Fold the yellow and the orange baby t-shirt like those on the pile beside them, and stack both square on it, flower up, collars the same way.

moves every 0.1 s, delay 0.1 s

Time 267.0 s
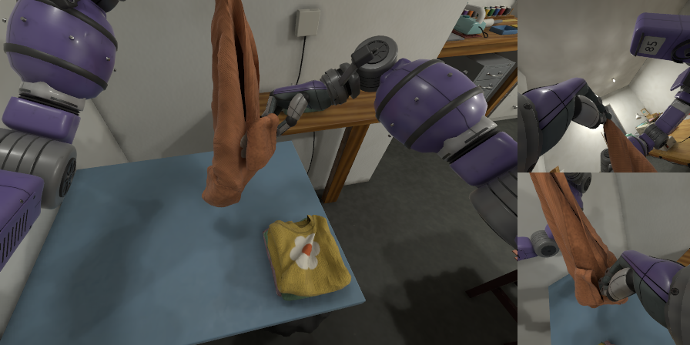C547 R510572337452564440421500562005t514539623i522557625m503562625r486565623e584556287 L493513336585542469460591515000t512452622i522453625m503452626r487453622e428557301 E508548

R504491508t501478501i499519500m501514500r501510499
R505493508t500491500r501506499
R505494509r500504499
R505495510500499500500
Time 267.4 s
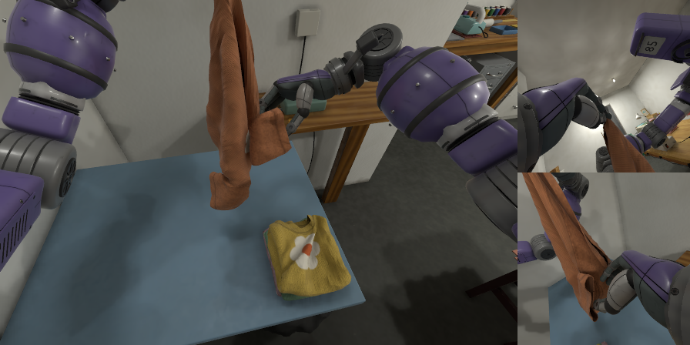C547 R511569340452564440422500562042t515518624i521575625m504576625r488576622e582553289 L493513336585542469460591515000t512452622i522453625m503452626r487453622e428557301 E508548

R505498510499499500500 L500501500
R507503510499498501500 L500504501
R508507511498497501500 L500507501
R509511511498497501500 L500510500500501500500
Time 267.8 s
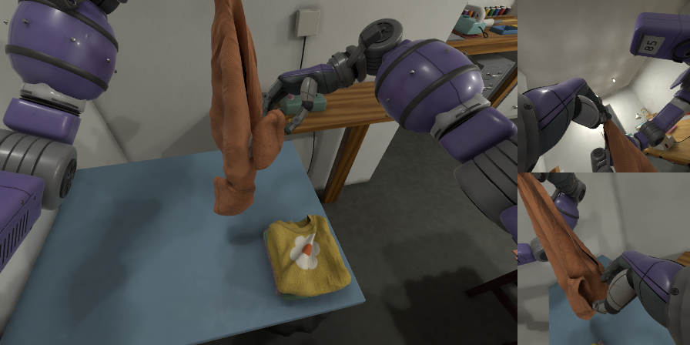C547 R514569345453562437420500560043t515518624i521576625m504576625r487576621e576550292 L493514336585542469460591514000t512452622i522453625m503452626r487453622e428558300 E508548

R508513511498496501500 L500512500
R507514509498496502500 L500513500500502501500
R505513506498497501500 L500513500e498503498
R503509503e464480508 L500511500
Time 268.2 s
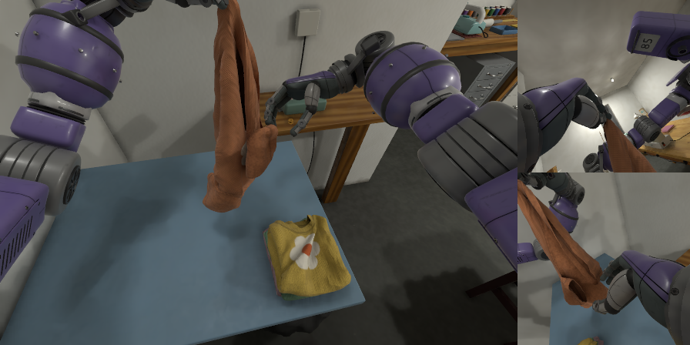C547 R517575348455559433417500556043t515518624i521576625m504576625r487576621e563544296 L493520336584543467460590515000t512452622i522453624m503452626r487453622e428560299 E508548

R502504500e476487505
R501501499500500500500e490495503
R502501500500500500500e499500501
hold
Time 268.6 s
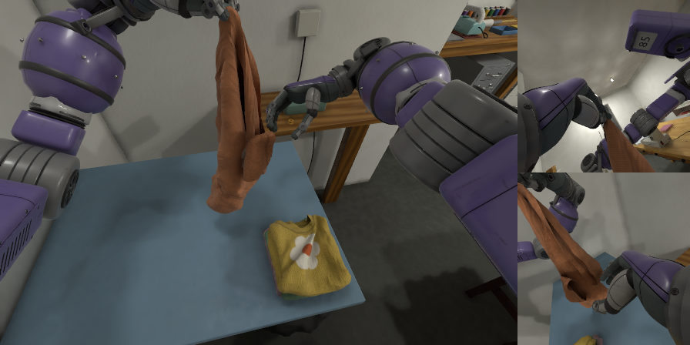C547 R518576348455559433417500555043t515518624i521576625m504576625r487576621e557541297 L493521336584543467460590515000t512452622i522453624m503452626r487453622e428561299 E508548

hold
hold
L500500500
hold
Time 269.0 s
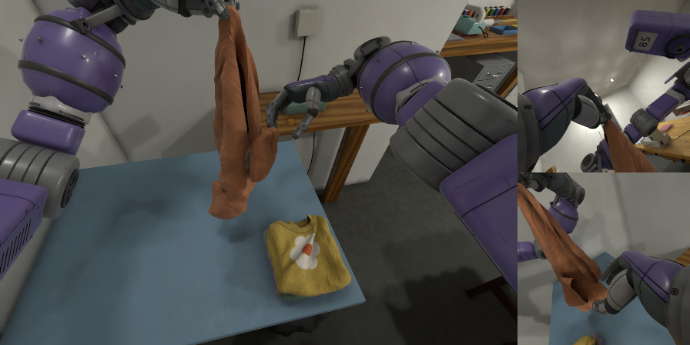C547 R518576348455559433417500555043t515518624i521576625m504576625r487576621e557541297 L493521336584543467460590515000t512452622i522453624m503452626r487453622e428561299 E508548

hold
hold
hold
hold
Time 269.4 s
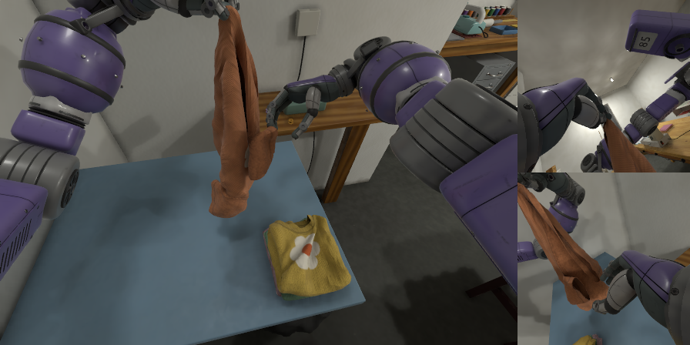C547 R518576348455559433417500555043t515518624i521576625m504576625r487576621e557541297 L493521336584543467460590515000t512452622i522453624m503452626r487453622e428561299 E508548

hold
hold
hold
hold
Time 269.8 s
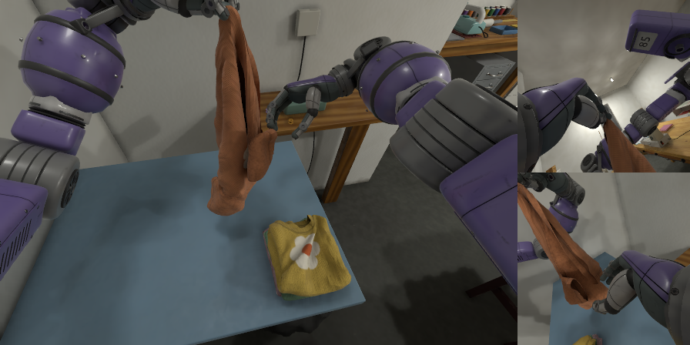C547 R518576348455559433417500555043t515518624i521576625m504576625r487576621e557541297 L493521336584543467460590515000t512452622i522453624m503452626r487453622e428561299 E508548

hold
Li496524486
hold
R501500501e506502498 L501501501501500501500
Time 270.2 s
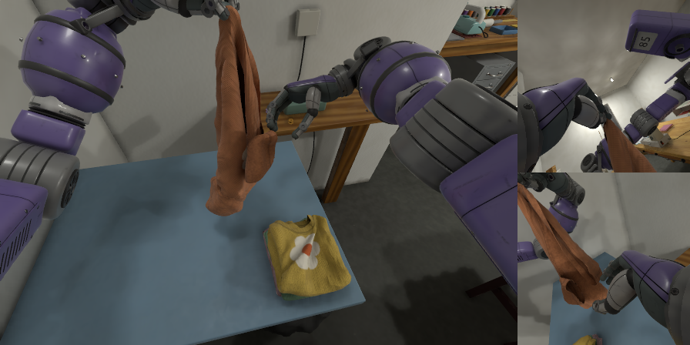C547 R518576348455559433417500555043t515518624i521576625m504576625r487576621e557541297 L493521336584543467460590515000t512452622i522453625m503452626r487453622e428561299 E508548

R504500502502502499500e529515495 L504506504501500502500
R508499498503504499500e551526488 L508511508501499504500
R513496495504506499500e555525483 L512514511502498505500
R514497491504506499500 L514517513502497506500
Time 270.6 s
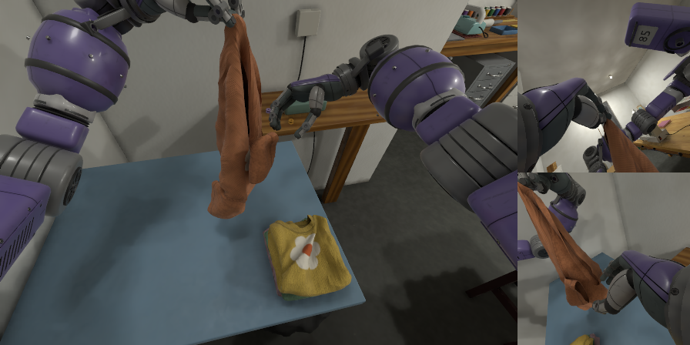C547 R521575348453562437419499559043t515518624i521576625m504576625r487576621e573549293 L496525339582548469455588516000t512452622i522453625m503452626r487453622e429560300 E508548

R514496492505506499500 L514519515503496507500
R514496493506507499500 L513519515503496508500
R515497493506508498500 L512518514503496509500
R517497492507508498500 L511518513503496509500
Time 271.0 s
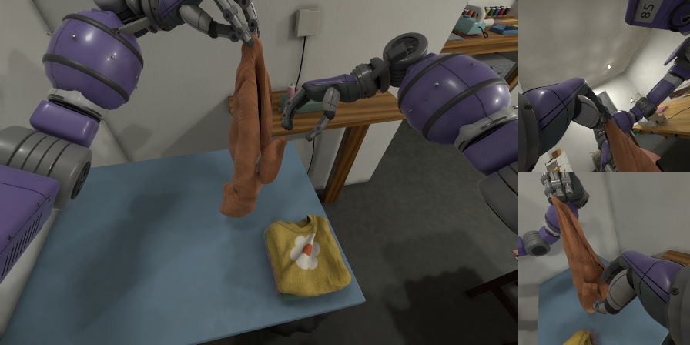C547 R527574345449568448426496567043t515518624i521576625m504576625r487576621e589554285 L502534345578558476445582517000t512452622i522453625m503452626r487453622e433558302 E508548

R517496493507509498500 L507515510503493508500
R517497493508510498500 L503515509502490508500
R515497493508510498500 L499513507500486507500
R514497494508510497500 L498512506499483506500
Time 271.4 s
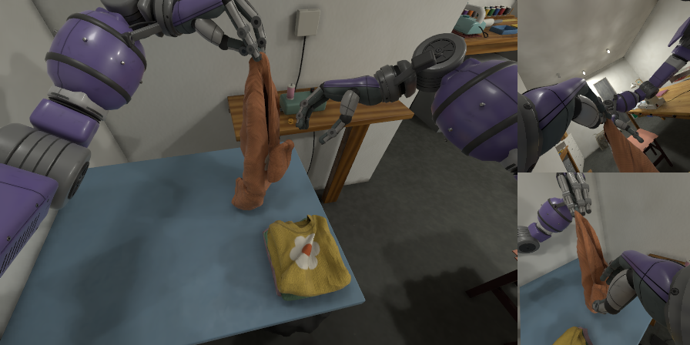C547 R533573343445575463435490576043t515518624i521576625m504576625r487576621e601556276 L503540350573567487434574510000t512452622i522453625m503452626r487453622e430559301 E508548

R511498496507511496500e523496480 L497511505500482506500e474507486
R510499498506512495500 L496510505500482506500
R508499498505512494500 L495508504499481506500
R508499498504512493500 L495508503499481506500
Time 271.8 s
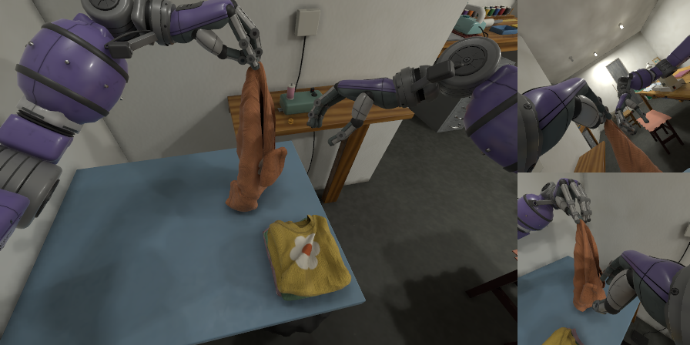C547 R538573342446581479448487584043t515518624i521576625m504576625r487576621e610554268 L502545352568573505427568492000t512451622i522453625m503451626r487453622e420561295 E508548

R508499499504513492500 L494508503499480507500
R507499499504513492500 L494508502500481506500
R506500499504512492500 L494508501500481506500
R506500499504512493500 L493509501499480506500
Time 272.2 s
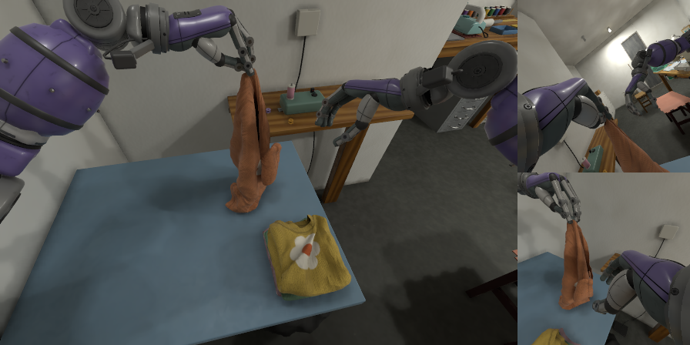C547 R541573342453588494463487592043t515518624i521576625m504576625r487576621e614550263 L499548354557579522427561470000t512451622i522453625m503451626r487453622e410559289 E508548

R506499499504512493500 L493509500498480505500
R505499499504512493500 L493509499498481504500
R504500499504512493500 L493509499499482503500
R503500500504512493500 L492509499499481502500t509467478
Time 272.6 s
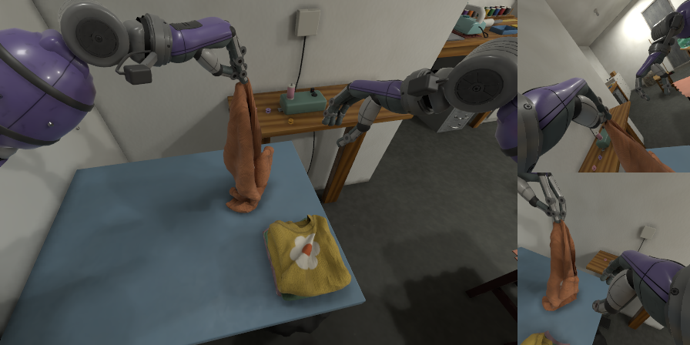C547 R543573342462592506478484596043t515518624i521576625m504576625r487576621e617549261 L495552354544583534434556450000t512451622i522453624m503451626r487453622e404556285 E508548

R503500500504511493500 L492508498498482501500
R502500500503511493500 L491508498498482501500
R502500501503510494500 L491507498499483501500
R501499501503510494500 L491507498499484501500
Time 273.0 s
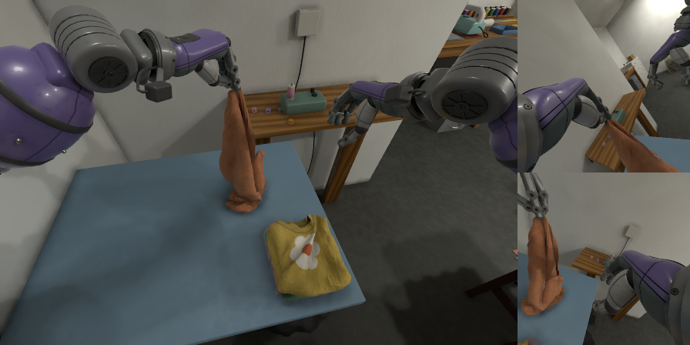C547 R545573343472595516491481598043t515518624i521576625m504576625r487576621e616548262 L491556353533584542448554434000t512451621i522454624m503451626r487453622e403559283 E508548

R501499501503509494500 L491507498498486501500e501503499
R500499501503508495500 L492506497498487501500
R500501501502508495500 L492505497499488501500
R499501501502507496500 L493506497499489501500
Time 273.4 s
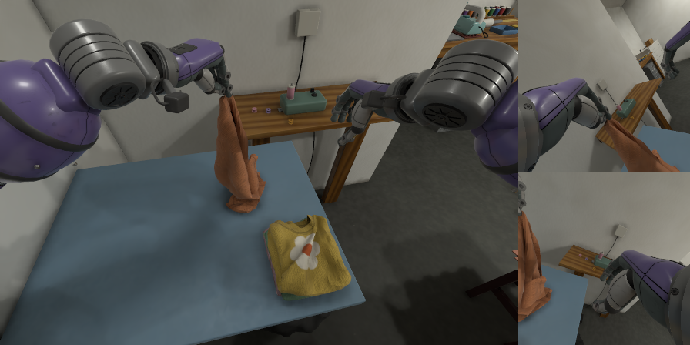C547 R545573344482596523502477597043t515518624i521576625m504576625r487576621e614549265 L487558352524586546461552424000t512451621i522454624m503451626r487453622e404561282 E508548

R500500501502506496500 L494505498499490501500
R500500501502505497500e496497506 L495504498499491501500
R500500500501503498500 L497502498
L498501499500498501500
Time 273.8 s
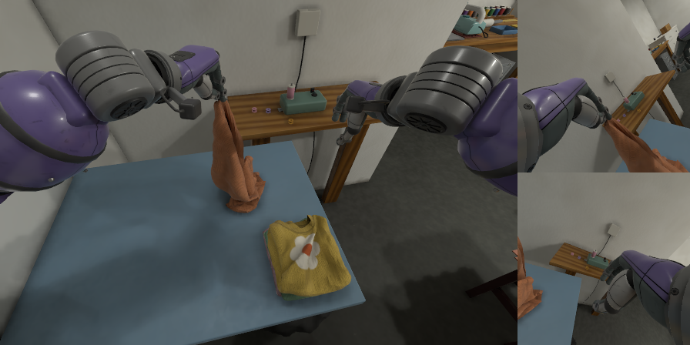C547 R546572344488596527508474596043t515518624i521576625m504576625r487576621e612549267 L485560352518586547470550419000t512451621i522454624m503451626r487453622e405562283 E508548

hold
hold
hold
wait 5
Le510515500
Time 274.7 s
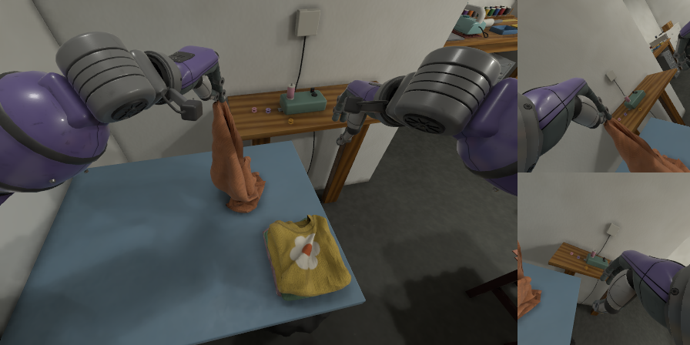C547 R546572344488596527508474596043t515518624i521576625m504576625r487576621e612548267 L485560352517586547470550419000t512451621i522454624m503451626r487453622e405562283 E508548

L501500500e520530499
L501501500e527537497
Le531536497
Le535536496
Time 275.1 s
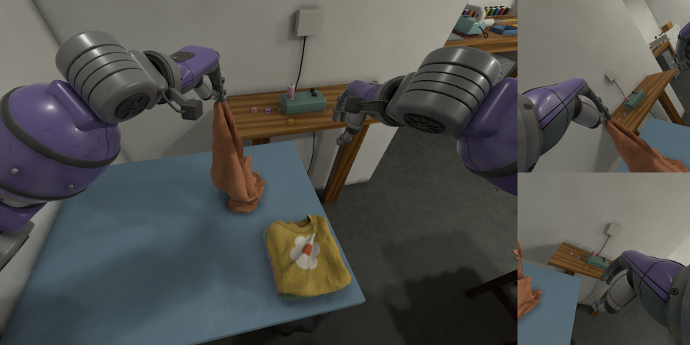C547 R546572344488596527508474596043t515518624i521576625m504576625r487576621e612549267 L485560352517586547470550419000t512451621i522454624m503451626r487453622e415576282 E508548

Le539534496
Le542531496
Le545528495
Le547524495
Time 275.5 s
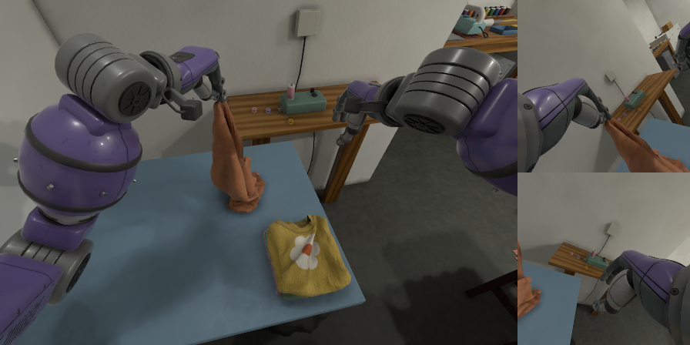C547 R546573344488596527508474596043t515518624i521576625m504576625r487576621e612549267 L485560352517586547470550419000t512451621i522454624m503451626r487453622e432589280 E508548

Le550519495
Le552516494
Le552510494
Le550506494
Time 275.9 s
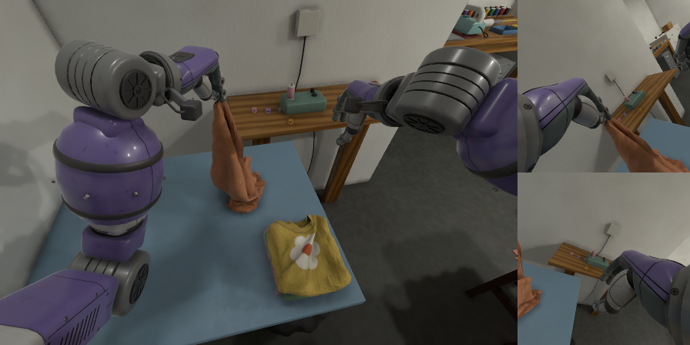C547 R546573344488596527508474596043t515518624i521576625m504576625r487576621e612549267 L485560352517586547470551419000t512451621i522454624m503451626r487453622e453596278 E508548

Le533503497
L500500500
hold
hold
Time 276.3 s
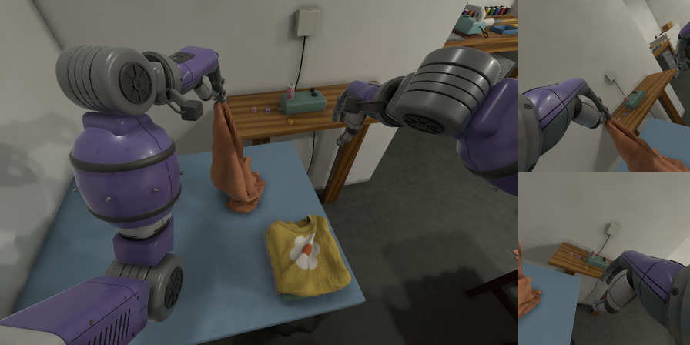C547 R546572344488596527508474596043t515518624i521576625m504576625r487576621e612548267 L485560352517586547470550419000t512451621i522454624m503451626r487453622e462596277 E508548

hold
hold
L500501500
L497505500500499500500
L494510499e488506491
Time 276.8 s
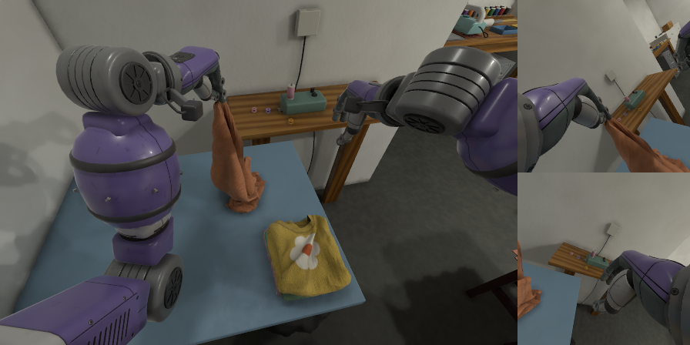C547 R546572344488596527508474596043t515518624i521576625m504576625r487576621e612548267 L485561352517586547470550419000t512451621i522454624m503451626r487453622e461597276 E508548

L492514499500499500500e478508488
L491517499501498500500e473509485
L489520500e471509482
L488522499501498499500e470509480
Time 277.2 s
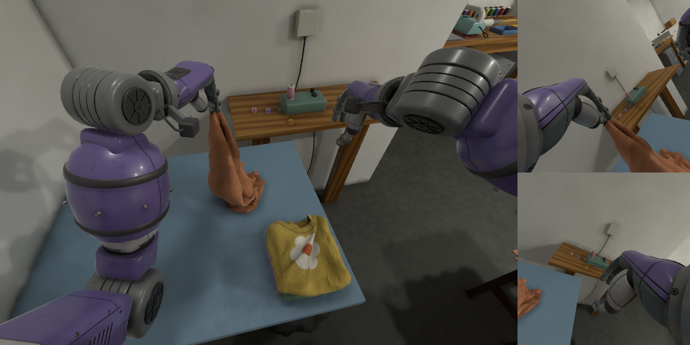C547 R546573344488596527508474596043t515518624i521576625m504576625r487576621e612549267 L481568351516586548472551419000t512451621i522454624m503451626r487453622e451600270 E508548

L487523499e471508478
L487525499501498499500e479508476
L486524500501498500500e488508475
L486526499501498500500
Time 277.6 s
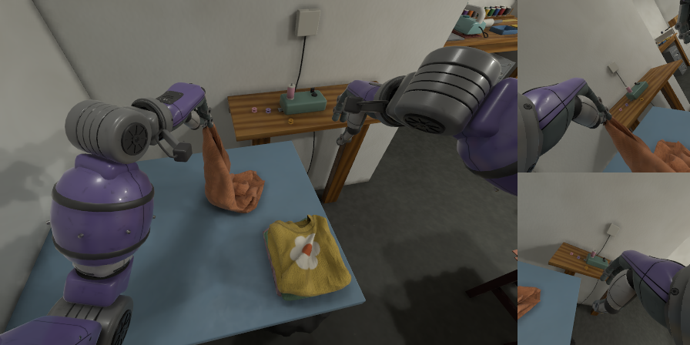C547 R546572344488596527508474596043t515518624i521576625m504576625r487576621e612548267 L475578351515585550474552419000t512451621i522454624m503451626r487453622e442603261 E508548

L487525499501498500500
L488523499
L489521499500498500500
L490519500
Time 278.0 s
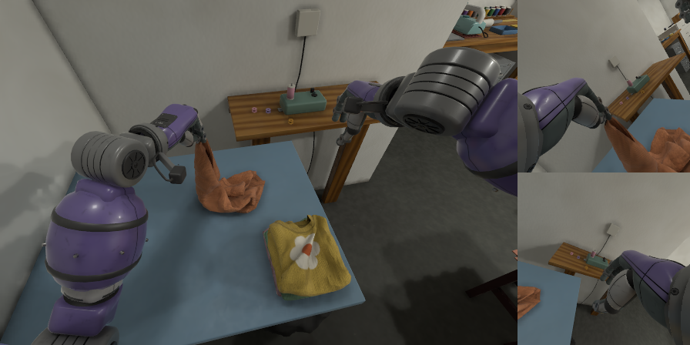C547 R546573344488596527508474596043t515518624i521576625m504576625r487576621e612549267 L470587351514585551476553418000t512451621i522454624m503451626r487453622e440606252 E508548

L491516500501498500500
L493512499
L496508499
hold
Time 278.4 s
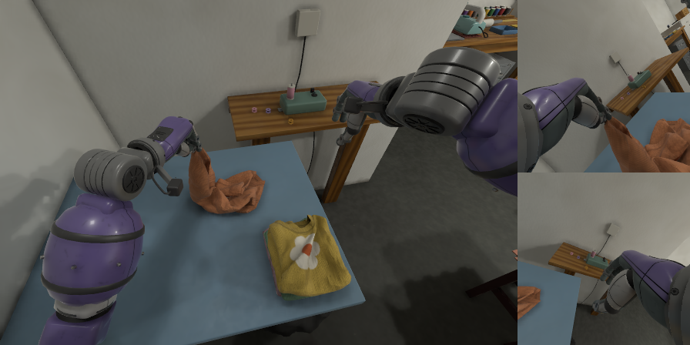C547 R546573344488596527508474596043t515518624i521576625m504576625r487576621e612549267 L467593350513585552478553418000t512451621i522454624m503451626r487453622e438607247 E508548

hold
hold
hold
B500500507
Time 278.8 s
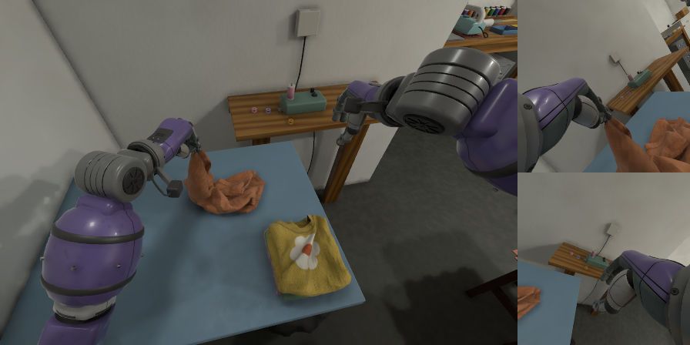C547 R546573344488596527508474596043t515518624i521576625m504576625r487576621e612549267 L467593350513585552478553418000t512451621i522454624m503451626r487453622e438607247 E508548

B500500522
B500500540
B500500554
B500500564
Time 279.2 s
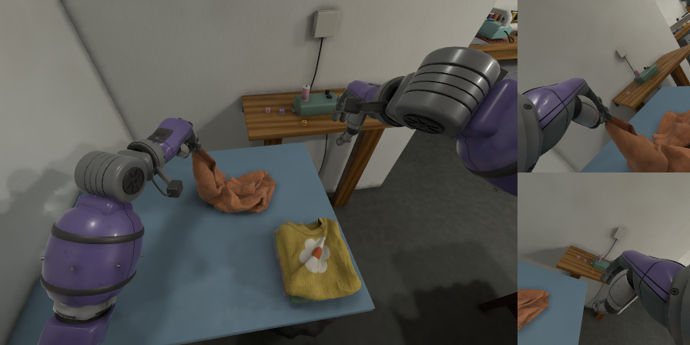C547 R546573344488596527508474596043t515518624i521576625m504576625r487576621e612549267 L467593350513585552478553418000t512451621i522454624m503451626r487453622e438607247 E508548

B500500568
B500500566
R500500500 B500500560
B500500548
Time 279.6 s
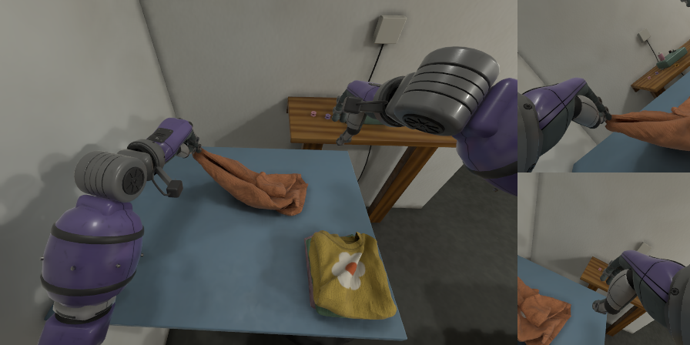C547 R546573344488596527508474596043t515518624i521576625m504576625r487576621e612549267 L467593350513585552478553418000t512451621i522454624m503451626r487453622e438607247 E508548

B500500531
B500500514
hold
R500500500
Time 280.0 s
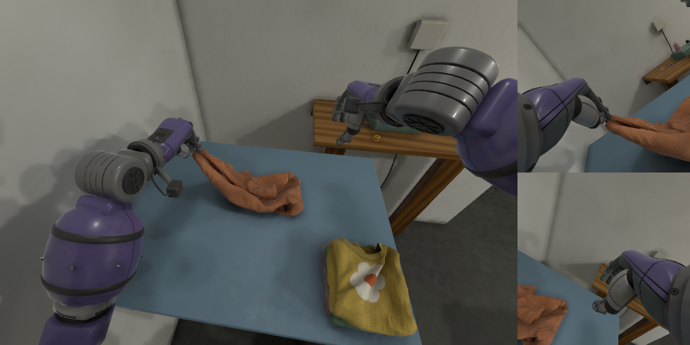C547 R546573344488596527508474596043t515518624i521576625m504576625r487576621e612549267 L467593350513585552478553418000t512451621i522454624m503451626r487453622e438607247 E508548

hold
hold
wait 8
R497503502499500500500t500502500i500499500m500499500r500499500
R493507504497500499500i499500500m499500500r500496500
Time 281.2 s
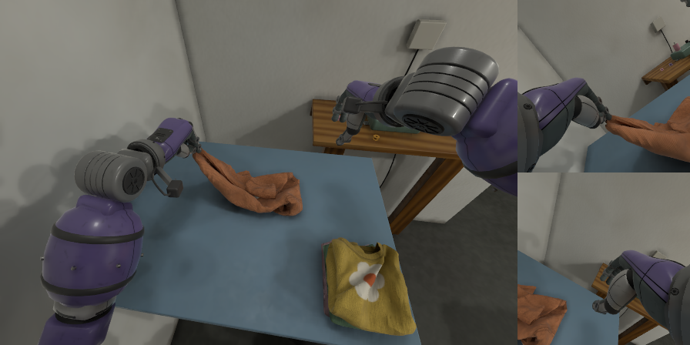C547 R545573344488596526508475596043t515518624i521576625m504576625r487576621e612549267 L467593350513585552478553418000t512451621i522454624m503451626r487453622e438607247 E508548

R490510505496501499500t501512498i499495499m500497499
R489511506495501499500t500502500i500498500m500498500r500498500
R488514506495501499500t500506499i500497500r500499500
R487515507495501498500t501516496i500490498m500495499
